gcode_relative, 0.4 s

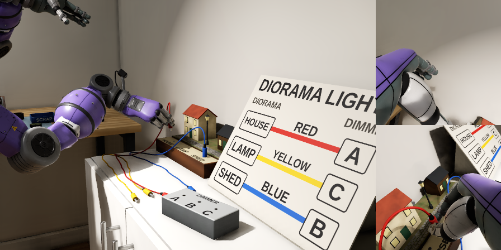R 700 -129 906, 76 13 -63, 22 -97 7, 0, tips 15 37 124, 16 58 125, 6 45 63, -10 43 56. L 517 139 1211, 59 -54 -60, -74 -66 -13, 96, tips 15 12 123, 21 -106 124, 4 -106 125, -13 -107 122. Base. Camera 163 -1159 1159, 49 84 -22, 86 -51 0

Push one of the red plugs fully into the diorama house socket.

T1 G91 G1 X8.6 Y6.8 Z-5.7 A3.0 B-1.8 C-2.0 S0.0
T1 M100 (index) 0.4 0.3 -0.7
